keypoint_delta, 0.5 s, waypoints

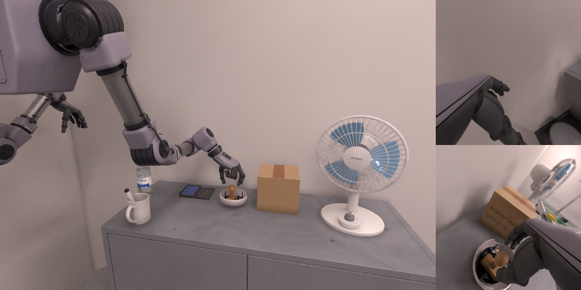R 49 414 973, 3 100 2, 97 -2 -25, 48, tips 15 15 124, 23 78 125, 5 79 125, -11 40 66, -27 37 59. L -676 199 1133, 0 100 0, -26 0 -97, 96, tips 15 12 123, 26 -105 124, 5 -106 125, -16 -106 122, -40 -102 103. Base. Camera 516, 0 25 97, 100 2 0

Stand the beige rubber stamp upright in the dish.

R474425506488500504512499497t500492500i501507500m500508500r500500500l499500500 L500500500500500500500500500t500500500 B500500500
